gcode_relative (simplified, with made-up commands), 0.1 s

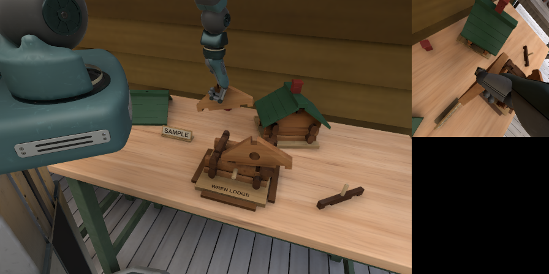R 400 279 1016, -48 36 -80, 64 -48 -60, 0, tips 57 88 72, 22 57 85, 5 58 90. Base. Camera 132 -428 1375, 30 76 -57, 93 -35 2

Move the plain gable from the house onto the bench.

G91 G1 X-1.4 Y14.4 Z-9.5
